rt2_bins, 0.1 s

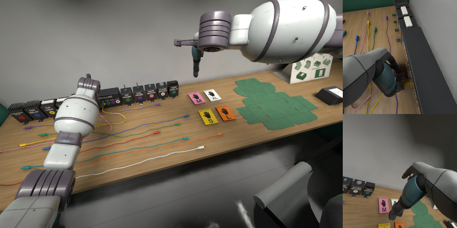R 663 -412 368, 29 -19 -94, 77 -53 35, 85, tips 21 -14 152, 22 129 153, 9 54 93. L 949 100 36, 35 -36 -86, -5 -93 37, 0, tips 25 -43 133, 27 -71 136, 9 -55 78. Base. Head -27 47. Camera 180 -36 656, 61 -31 -73, -45 -89 0

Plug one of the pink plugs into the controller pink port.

0 128 128 128 128 128 128 72 128 128 128 128 128 128 128 128 128 128 128 128 128 128 128 255 128 128 128 128 128 128 128 128 128 128 128 128 128 128
